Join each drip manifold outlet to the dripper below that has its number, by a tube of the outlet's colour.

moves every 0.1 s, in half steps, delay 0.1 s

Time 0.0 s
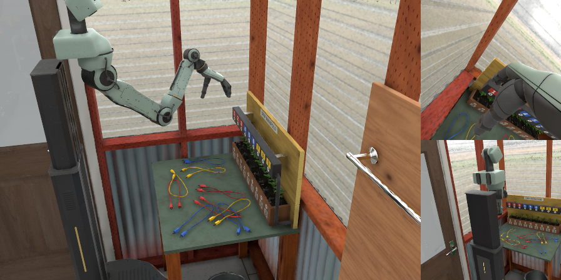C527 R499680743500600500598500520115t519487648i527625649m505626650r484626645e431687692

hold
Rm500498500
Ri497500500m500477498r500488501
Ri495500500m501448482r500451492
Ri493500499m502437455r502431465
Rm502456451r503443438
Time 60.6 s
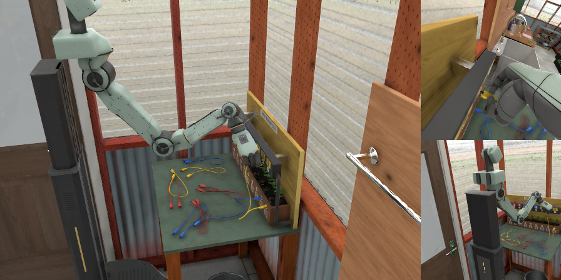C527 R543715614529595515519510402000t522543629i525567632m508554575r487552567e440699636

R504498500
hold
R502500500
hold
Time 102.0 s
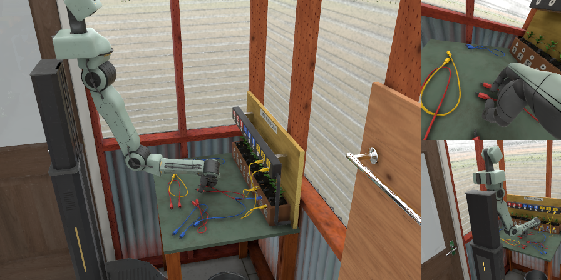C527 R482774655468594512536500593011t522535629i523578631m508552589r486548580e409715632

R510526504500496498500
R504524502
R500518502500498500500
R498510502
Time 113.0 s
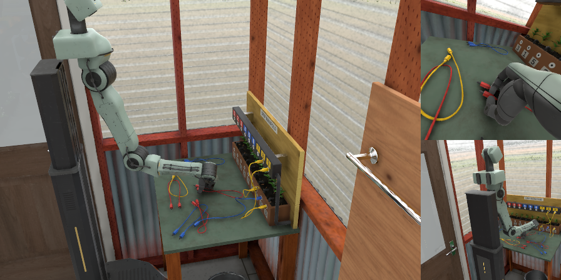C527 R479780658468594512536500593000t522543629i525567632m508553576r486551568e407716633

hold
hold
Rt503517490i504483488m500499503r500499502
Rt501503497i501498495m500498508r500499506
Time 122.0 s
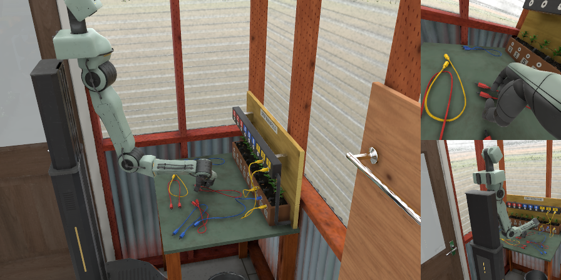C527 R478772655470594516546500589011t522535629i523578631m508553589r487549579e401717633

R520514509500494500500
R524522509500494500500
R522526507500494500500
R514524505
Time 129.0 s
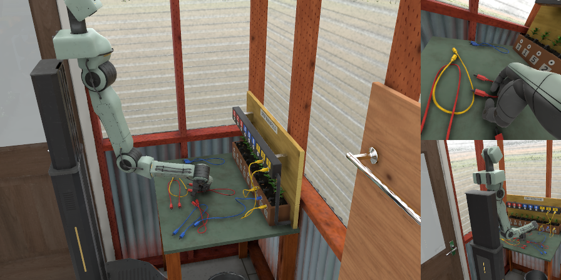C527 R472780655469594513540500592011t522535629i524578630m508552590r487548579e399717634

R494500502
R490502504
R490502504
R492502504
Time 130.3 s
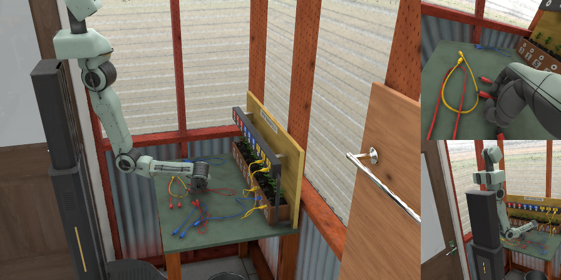C527 R469774654468594511533500595011t522535629i524578630m508552590r487548579e398718633

R496490496
hold
R500498500
hold
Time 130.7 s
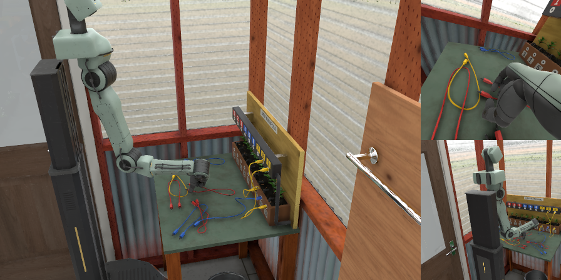C527 R468772652467594510529500596011t522535629i524578630m508552590r487548579e399718633

hold
hold
R498506510
R495514518
R495522520500502500500
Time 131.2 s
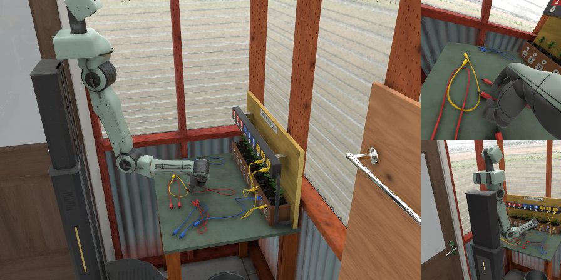C527 R468774654467594510529500596011t522535629i524578630m508552590r487548579e398718634

R495526518
R495526512500502500500
R498524506
R498518502500502500500
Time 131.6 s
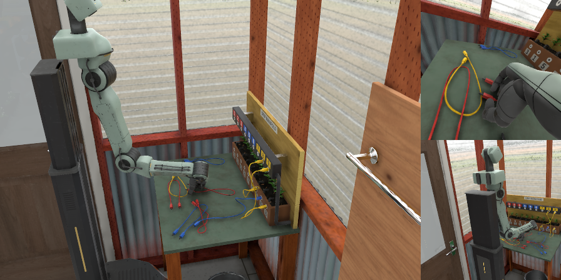C527 R467779657467594511530500595011t522535629i524578630m508552590r487548579e397718634

R500512500
R500506500
R500504500
hold
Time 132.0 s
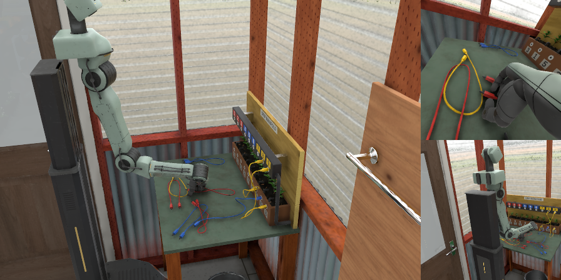C527 R467781657467594511531500595011t523535628i524578630m508552590r487548579e397718634

hold
R500500500t500503500i500497500
R500496500t500505500i500495500
hold
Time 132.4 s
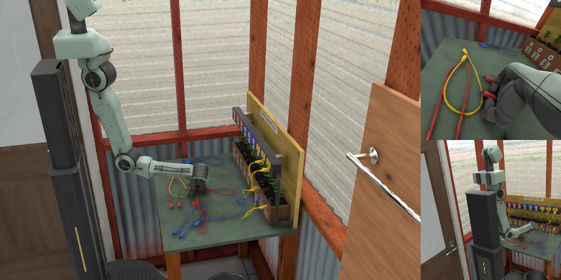C527 R467781657467594511531500595007t523538628i524575630m508552590r487548579e397718634

R500496500i500495500
Ri501495500
R500498500i501495500
R500498500t500502500i501495500
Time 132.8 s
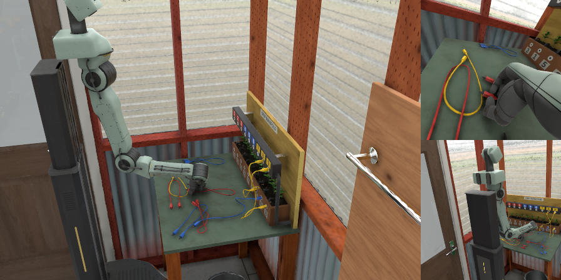C527 R467780657467594511531500595002t523540628i524570630m508552590r487548579e397718634

Rt499503500i500495500
R500498500t500503499i500497498
R500494500t501512494i502490493m500500497r500500497
R500490500t503520489i504482488m500499496r500500496
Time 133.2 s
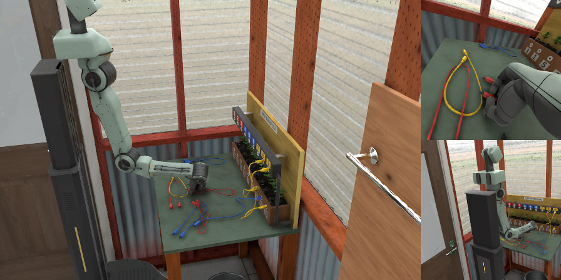C527 R467780657467594511531500595000t522541629i525567631m508552589r487548579e397718634

R500484500t503522487i505480486m500500496
R500480500t503523487i505478485m500500496r500500497
R500480500m500500496r500500497
R498486500m500500496r500500497
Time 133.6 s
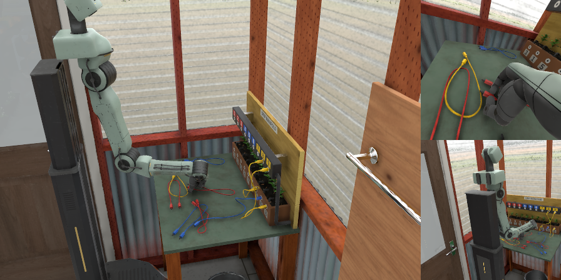C527 R467775657468594511531500595000t523542628i525567631m508552583r487549574e396718635

R500494500m500500496r500501497
hold
R502498500m500500496r500501497
hold
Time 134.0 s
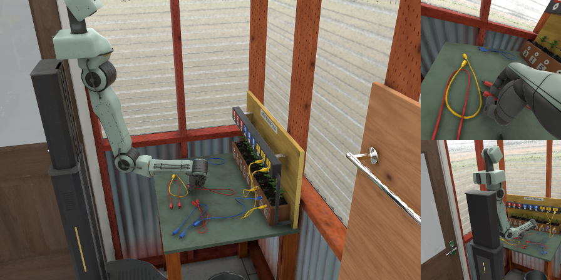C527 R467774657467594511531500595000t523542629i525567631m508552579r487550571e396718635

Rm500501498r500501497
hold
hold
R506490502498502502500m500501499r500501499
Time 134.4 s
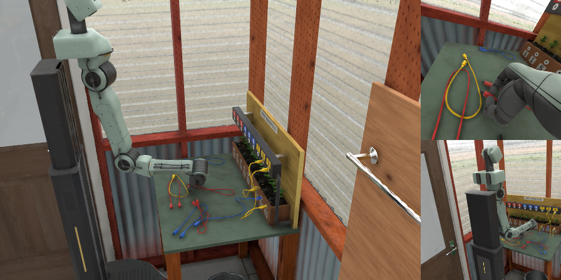C527 R467774657467594511531500595000t523542629i525567631m508553576r487551568e396718635

R514474505494506504500
R529466511486514509500
R545468518477524515500
R555472523471536519500
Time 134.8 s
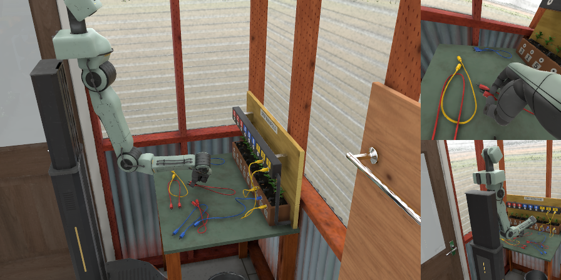C527 R473768659462592505541512590000t523542629i525567631m508554576r487551567e402717635

R555476523467548520500
R553480523467554518500
R549482522467554514500
R545486520467556512500
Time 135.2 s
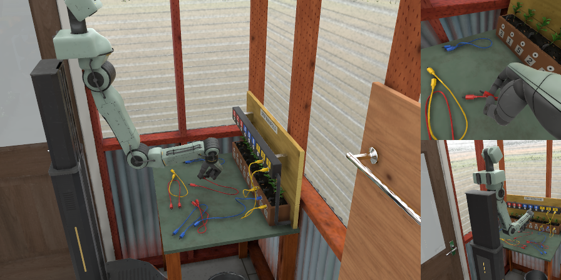C527 R483764663450587500564537567000t523542629i525567631m508554576r487551567e409715638

R541490518470558509500
R539494516470558505500
R539494514470558503500
R537496514470558501500
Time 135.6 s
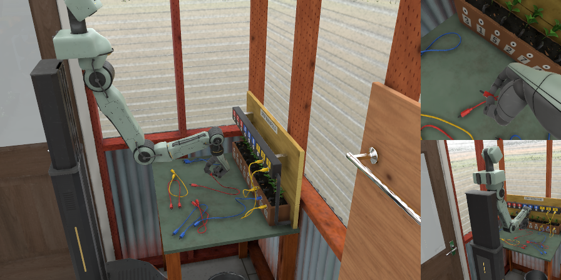C527 R493761668445583504582554516000t523542629i525567631m508554576r487551567e417712643

R537498516468558497500
R535502516468556493500
R535502516469556489500
R533504516469556483500
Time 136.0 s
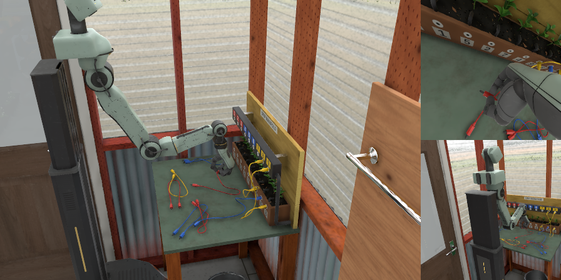C527 R502762671451587507581548466000t523542629i525567631m508554576r487551567e422709650

R531504517469554477500
R529506517469552473500
R529504519472550467500
R527504519476546461500
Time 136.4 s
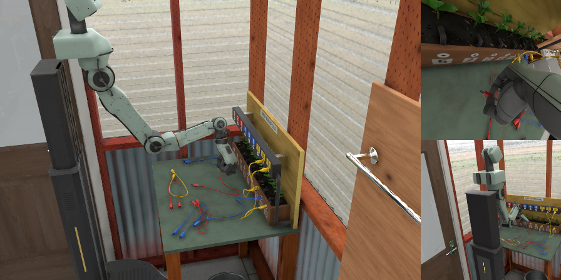C527 R510763675472596502566521427000t523542629i525567631m508554576r487551567e424706658

R527504517478544455500
R527502517482540451500
R525502517486536447500
R523502517490530449500
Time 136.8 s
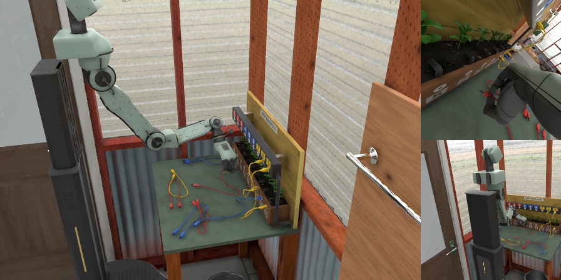C527 R517764678508599492541489410000t523542629i525567631m508554576r487551567e423705664

R523502515494524454500
R524500511498518462500
R522500509501512472500
R518500505503506484500
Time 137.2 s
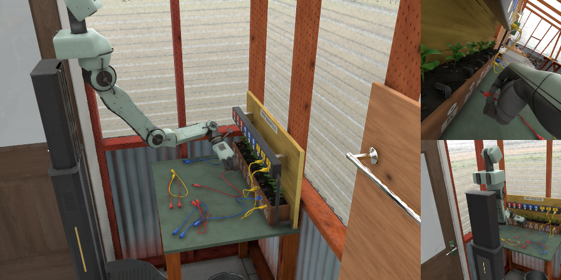C527 R523763681532594486524478406000t523542629i525567631m508554576r487551567e423704668

R510502502500502494500
R506500500
hold
hold
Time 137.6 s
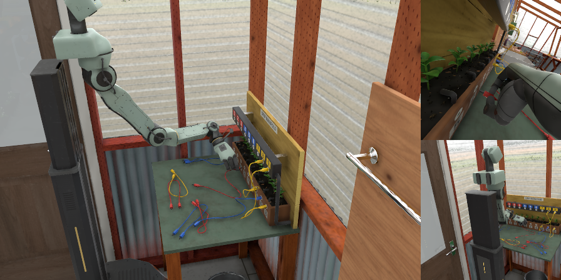C527 R525764681537592486521477405000t523542629i525567631m508554576r487551567e424703669

R500500500
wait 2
R504500500
R510500500500500502500
R512498501
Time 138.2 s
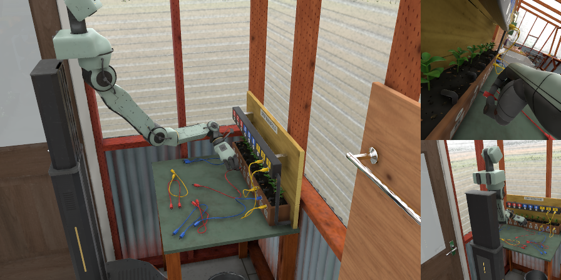C527 R526764681536592486522477405000t523542629i525567631m508554576r487551567e425702670

R512500501500500502500
R510500500
R510498502
R510498502
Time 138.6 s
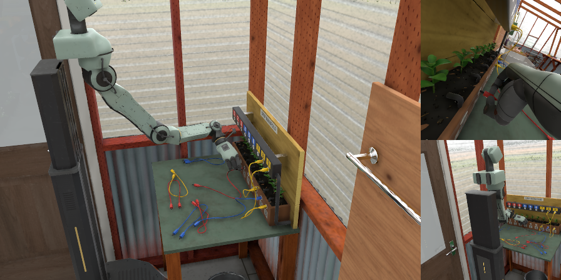C527 R529763681535592486522477405000t523542629i525567631m508554576r487551567e427701671

R508498502
hold
R506498500
hold
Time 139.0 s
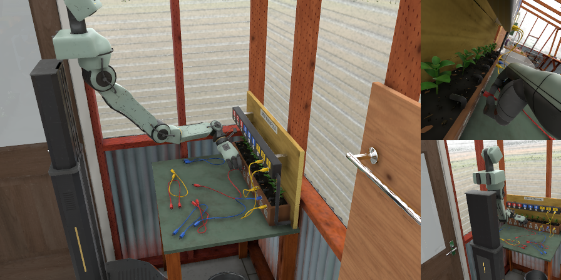C527 R530763682535592486522477405000t523542629i525567631m508554576r487551567e429699671

hold
R504496502
hold
R508496502
R512496505
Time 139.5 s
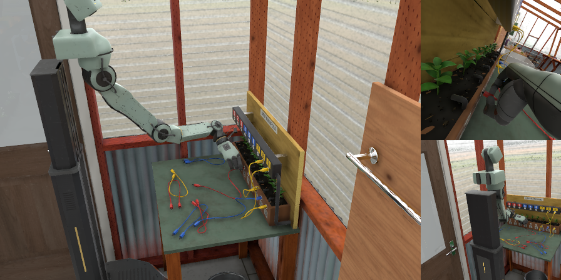C527 R530763682535593486522477405000t523542629i525567631m508554576r487551567e429699672

R518494507
R522494507
R524496507
R524496507
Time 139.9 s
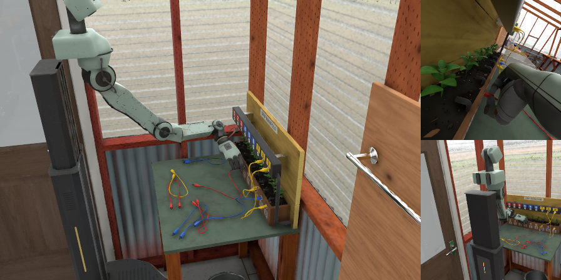C527 R532763682535593485522477405000t521542628i524567631m508554576r487551567e432696673

R522496507
R522496507
hold
hold
